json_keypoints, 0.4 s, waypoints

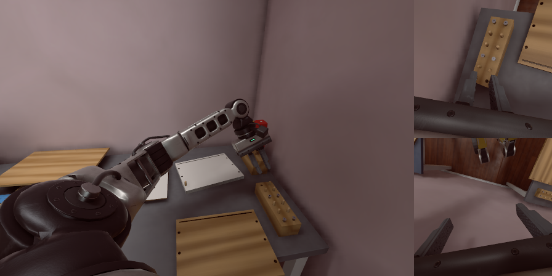R 311 -168 1297, 0 0 -100, 0 100 0, 110. L 528 344 897, 21 -47 -86, -85 34 -40, 22. Base. Head 53 27. Camera 95 74 1246, 54 71 -45, 80 -60 0
{"right": {"points": [310.5, -168.0, 1417.0, 310.6, -233.1, 1297.1, 310.7, -103.1, 1297.0]}, "left": {"points": [503.0, 399.7, 1000.4, 510.4, 350.8, 889.0, 546.2, 336.4, 905.7]}, "base": [0.0, 0.0, 0.000], "head": [0.926, 0.468]}

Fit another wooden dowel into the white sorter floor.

{"right": {"points": [311.0, -168.8, 1416.7, 311.0, -233.8, 1296.7, 311.1, -103.8, 1296.8]}, "left": {"points": [569.8, 337.7, 983.9, 553.3, 335.8, 863.2, 590.5, 316.5, 865.7]}, "head": [0.923, 0.469]}
